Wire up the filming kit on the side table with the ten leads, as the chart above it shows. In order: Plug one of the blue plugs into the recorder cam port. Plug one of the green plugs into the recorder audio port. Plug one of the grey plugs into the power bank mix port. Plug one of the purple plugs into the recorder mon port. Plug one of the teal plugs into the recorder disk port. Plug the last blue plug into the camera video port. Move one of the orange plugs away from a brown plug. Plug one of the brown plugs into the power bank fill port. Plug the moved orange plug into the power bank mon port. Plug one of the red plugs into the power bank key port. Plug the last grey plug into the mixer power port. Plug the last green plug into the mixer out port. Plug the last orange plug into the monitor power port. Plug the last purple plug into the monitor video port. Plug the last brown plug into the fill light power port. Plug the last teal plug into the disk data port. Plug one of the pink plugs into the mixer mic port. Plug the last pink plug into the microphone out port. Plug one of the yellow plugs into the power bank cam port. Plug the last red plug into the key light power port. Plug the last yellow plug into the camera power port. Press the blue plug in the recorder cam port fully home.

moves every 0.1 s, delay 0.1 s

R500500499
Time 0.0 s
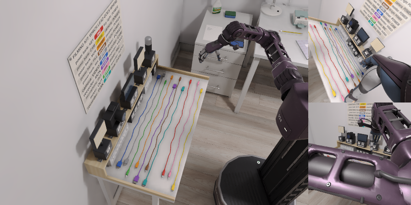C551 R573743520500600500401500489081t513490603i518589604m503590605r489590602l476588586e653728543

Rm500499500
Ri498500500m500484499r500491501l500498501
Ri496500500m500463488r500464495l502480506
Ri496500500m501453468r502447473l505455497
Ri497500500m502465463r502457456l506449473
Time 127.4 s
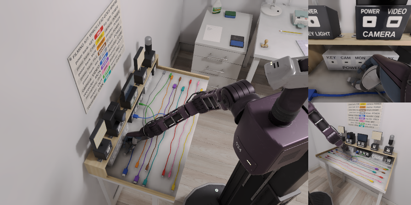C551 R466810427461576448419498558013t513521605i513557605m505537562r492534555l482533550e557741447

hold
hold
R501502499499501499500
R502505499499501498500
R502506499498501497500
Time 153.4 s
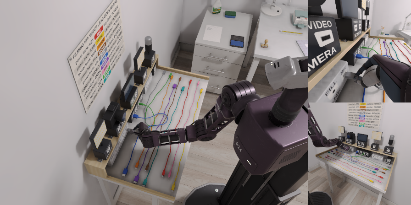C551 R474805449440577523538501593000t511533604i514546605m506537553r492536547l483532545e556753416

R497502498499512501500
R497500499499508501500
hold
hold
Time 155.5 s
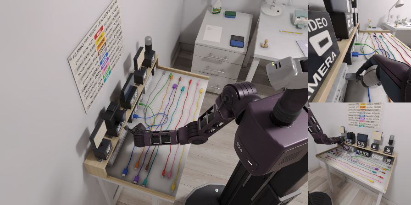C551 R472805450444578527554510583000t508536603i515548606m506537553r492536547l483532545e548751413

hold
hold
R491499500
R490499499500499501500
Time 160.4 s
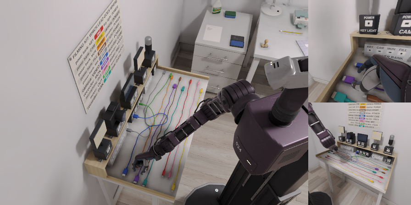C551 R481808390474576441409502542015t513520604i513559605m506536562r492534555l482533550e568749436

R500513498
R500510500
R501505499
hold
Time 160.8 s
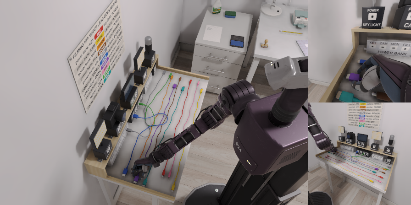C551 R481813389473577442410501544015t513520604i513559605m506536562r492534555l482533550e568751432

hold
hold
R500501500
hold
hold
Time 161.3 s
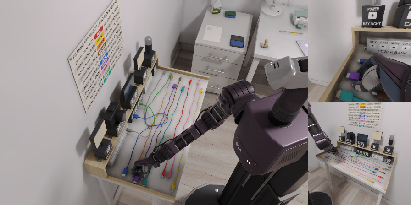C551 R481813389473577442410501544015t513520604i513558605m506536562r492534555l482533550e568751432

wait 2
Rt500504500i500495500
hold
Rt500504500i500495500
Rt500504500i500495500
Rt500499500i501494500
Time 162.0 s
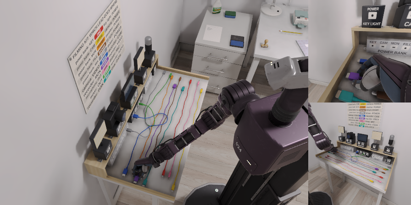C551 R481813389472577442410501544009t513523604i513555606m506536562r492534555l482533550e568751432

Rt500507498i501491497
Rt502516495i503484494m500500498r500500498l500500498
Rt501518494m500500497l501500498
Rt501511497i501493497r500500497
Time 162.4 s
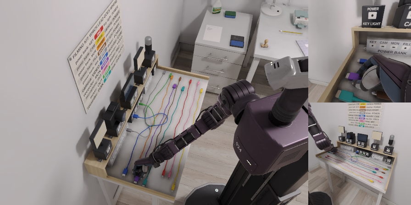C551 R481813389473577442410501544008t513524604i514551605m506536561r492534554l482533549e568751432

Ri500492497m500500497l501501498
Rm500500497r500500498
Rl502498500
Rl501498501
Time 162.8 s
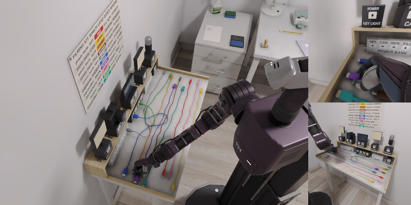C551 R481813389473577442410501544007t513524604i513552605m506537557r492534552l483533546e568751432

Rl501498501
Rl501499501
Rt500510497
hold
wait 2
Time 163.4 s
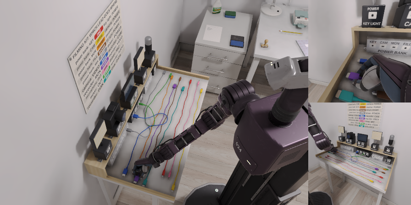C551 R481813389473577442410501544007t513525604i513552605m506536557r492534552l484531548e568751432

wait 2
R500497499
R501493500500501500500
R502485506500503500500e504495512
R503477514500505500500
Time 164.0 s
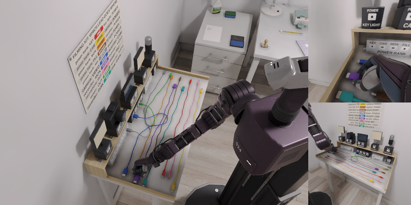C551 R481811390472577443411501546007t513525604i513552605m506536557r492534552l484531548e569750434

R505472529500511500500
R508471542500518500500
R510472551500525500500
R511476555500530501500e533500495
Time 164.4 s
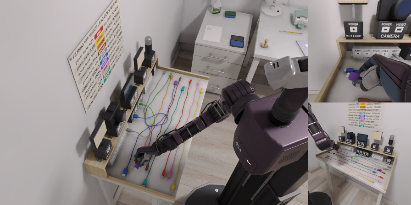C551 R483799406460577450424502565007t513525604i513552605m506536557r492534552l484531548e578747440

R511482558500533501500
R510489557501533500500
R510495556501534499500
R510499555500534500500e504508478
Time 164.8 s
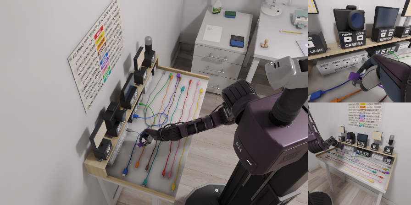C551 R487793431442577474460501592007t513525604i513552605m506536557r492534552l484531548e587749433

R510502555500534500500e495505490
R509503557501534500500e487504495
R508505558501533500500e482505493
R508508559500532500500e477505493
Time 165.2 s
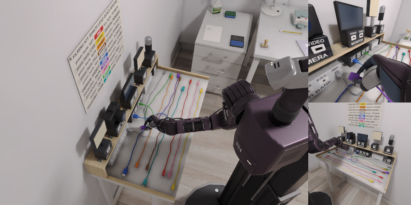C551 R490794455436577503506501600007t513525604i513552605m506536557r492534552l484531548e584751430

R507511560500529500500e472505494
R503514556500524499500
R496518542500517499500
R489519527501510500500
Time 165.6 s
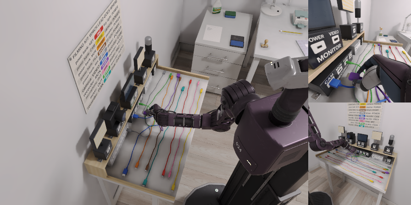C551 R491800478441577523538502592007t513525604i513552605m506536557r492534552l484531548e572752429

R489515513
R492508505
hold
R499500499
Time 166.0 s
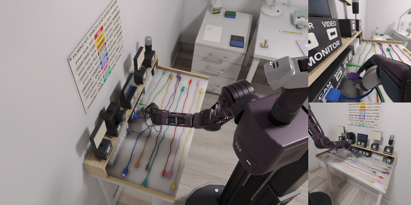C551 R488804482441577526542501591007t513525604i513552605m506536557r492534552l484531548e566751430

hold
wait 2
Rt501507498i501493498m499500505r500500503l499502502
Rt502516496i503485495m500500503r500500501l499502501
Rt502523492i504478491m500501499r500501498l500501499
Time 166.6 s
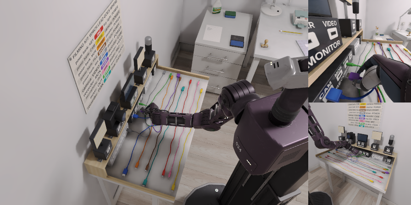C551 R488804482441577526542501591007t513525604i513552605m505536560r492534553l483532549e566751429

Rm500500497r500500498
Ri503477490r500500498l500500498
Rt502523491m500500497r500500498l500500498
Ri503478490l500500498
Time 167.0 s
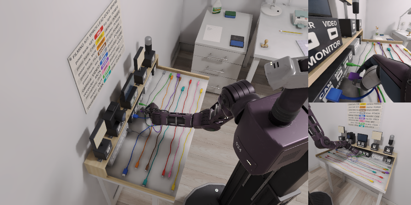C551 R488804482441577526542501591006t512525604i515552605m505536556r492534551l483532547e566751429

hold
Rt504523491m500501498r500501498l500501498
Rl501500500
hold
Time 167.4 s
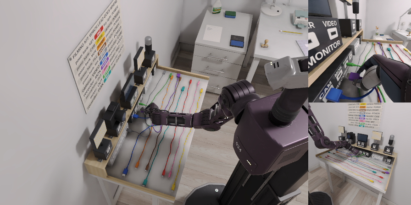C551 R488804482441577526542501591007t512525604i513552605m506538553r492535548l482533545e566751429

hold
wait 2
Rt502523491
hold
hold
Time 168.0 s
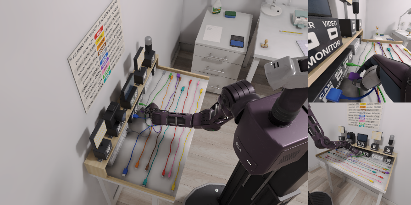C551 R488804482441577526542501591007t513525604i513552605m506538553r492535548l483532545e566751429

hold
hold
R496501501498498503500
R492502502497495505500
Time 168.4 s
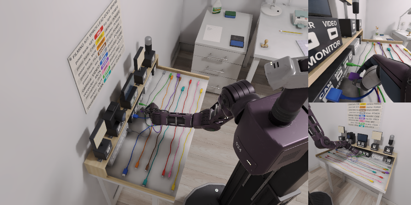C551 R487804482440576525541502591007t512525604i513552605m506538553r492535548l483532545e565751430

R491502503497495505500
R493501502
hold
hold
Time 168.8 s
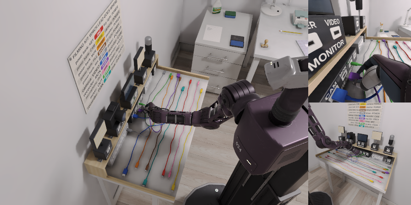C551 R484805483436574520537507593007t512525604i513552605m506538553r492535548l483532545e564750431

hold
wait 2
R499499499499500501500
R498499499498500502500
R497499500
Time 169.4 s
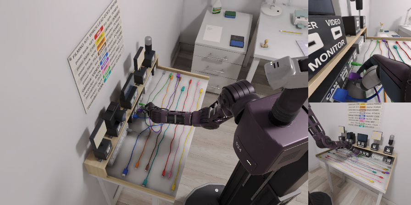C551 R484805483435574519537508593007t512525604i513552605m506538553r492535548l483532545e564750431

R497499500
R496499500
R496499500
hold
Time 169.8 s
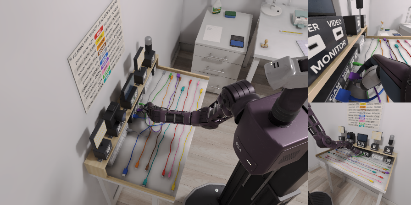C551 R483805483435573519537509593007t512525604i513552605m506538553r492535548l483532545e563750432

hold
hold
R498500499499501500500
R497499500499503501500
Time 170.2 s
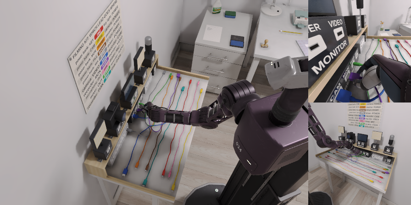C551 R482805484435574519537509592007t511525604i513552605m506538553r492535548l483532545e562750432

R496499500499503501500
R495499499499503500500
R496500499499502500500
hold
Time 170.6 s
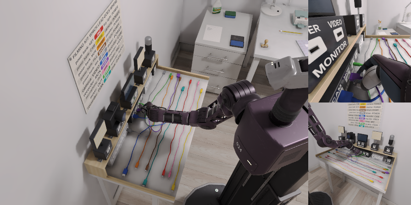C551 R482805484436574520541511591007t510526604i513552605m506538553r492535548l483532545e561750431

hold
hold
R496499499500501501500
R495499499499502501500
R494499499499503501500
